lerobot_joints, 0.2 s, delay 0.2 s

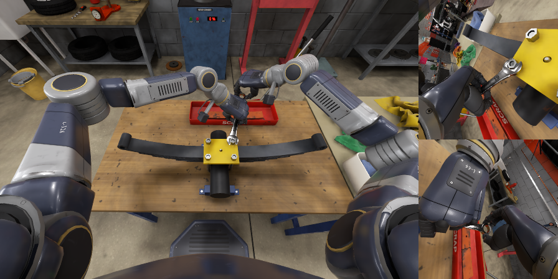R joints 46 75 -76 85 80 -54 -29, 605 -139 214, 30 0 -95, 51 85 16, 17, tips 14 35 122, 26 69 127, 6 65 127, -10 43 56, -22 42 51. L joints 11 87 -97 71 113 -48 -64, 511 -103 160, 27 -9 -96, 31 95 0, 0, tips 16 -40 106, 19 -50 107, 7 -45 63, -10 -43 56, -22 -42 51. Torso joints 594. Base. Head 0 56. Camera 106 0 643, 56 0 -83, 0 -100 0
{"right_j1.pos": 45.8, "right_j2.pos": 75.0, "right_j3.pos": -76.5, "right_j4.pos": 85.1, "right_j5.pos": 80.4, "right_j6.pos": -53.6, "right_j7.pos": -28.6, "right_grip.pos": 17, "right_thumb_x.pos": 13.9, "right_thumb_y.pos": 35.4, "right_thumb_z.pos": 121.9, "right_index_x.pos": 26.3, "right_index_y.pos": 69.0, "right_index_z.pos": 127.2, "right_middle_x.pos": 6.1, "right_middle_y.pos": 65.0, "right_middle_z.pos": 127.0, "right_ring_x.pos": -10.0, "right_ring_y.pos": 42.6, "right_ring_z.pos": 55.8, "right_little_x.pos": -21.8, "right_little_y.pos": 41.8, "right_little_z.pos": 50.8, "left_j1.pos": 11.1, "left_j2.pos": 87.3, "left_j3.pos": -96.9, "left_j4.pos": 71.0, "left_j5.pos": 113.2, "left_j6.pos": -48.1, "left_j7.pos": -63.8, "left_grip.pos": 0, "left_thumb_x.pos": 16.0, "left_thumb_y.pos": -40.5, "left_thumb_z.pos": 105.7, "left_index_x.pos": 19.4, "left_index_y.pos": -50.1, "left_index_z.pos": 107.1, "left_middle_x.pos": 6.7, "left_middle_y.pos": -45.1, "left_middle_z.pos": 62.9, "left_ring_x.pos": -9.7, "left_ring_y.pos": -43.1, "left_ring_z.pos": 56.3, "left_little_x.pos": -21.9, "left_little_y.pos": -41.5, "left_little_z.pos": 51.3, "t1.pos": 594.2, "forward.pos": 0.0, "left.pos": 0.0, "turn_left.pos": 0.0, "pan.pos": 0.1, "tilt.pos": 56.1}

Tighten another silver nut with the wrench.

{"right_j1.pos": 53.1, "right_j2.pos": 75.2, "right_j3.pos": -79.4, "right_j4.pos": 94.2, "right_j5.pos": 68.2, "right_j6.pos": -53.5, "right_j7.pos": -10.2, "right_grip.pos": 2, "right_thumb_x.pos": 17.1, "right_thumb_y.pos": 53.2, "right_thumb_z.pos": 114.5, "right_index_x.pos": 22.6, "right_index_y.pos": 53.8, "right_index_z.pos": 123.1, "right_middle_x.pos": 6.0, "right_middle_y.pos": 56.2, "right_middle_z.pos": 123.8, "right_ring_x.pos": -10.1, "right_ring_y.pos": 42.5, "right_ring_z.pos": 55.9, "right_little_x.pos": -21.4, "right_little_y.pos": 41.7, "right_little_z.pos": 50.8, "left_j1.pos": 5.9, "left_j2.pos": 84.3, "left_j3.pos": -92.3, "left_j4.pos": 62.9, "left_j5.pos": 117.1, "left_j6.pos": -57.6, "left_j7.pos": -79.5, "left_grip.pos": 0, "left_thumb_x.pos": 19.1, "left_thumb_y.pos": -51.6, "left_thumb_z.pos": 98.5, "left_index_x.pos": 22.2, "left_index_y.pos": -40.3, "left_index_z.pos": 100.0, "left_middle_x.pos": 6.7, "left_middle_y.pos": -45.1, "left_middle_z.pos": 62.8, "left_ring_x.pos": -9.8, "left_ring_y.pos": -42.6, "left_ring_z.pos": 56.8, "left_little_x.pos": -21.5, "left_little_y.pos": -41.6, "left_little_z.pos": 51.3, "t1.pos": 595.7, "forward.pos": 0.0, "left.pos": 0.0, "turn_left.pos": 0.0, "pan.pos": 0.1, "tilt.pos": 56.0}
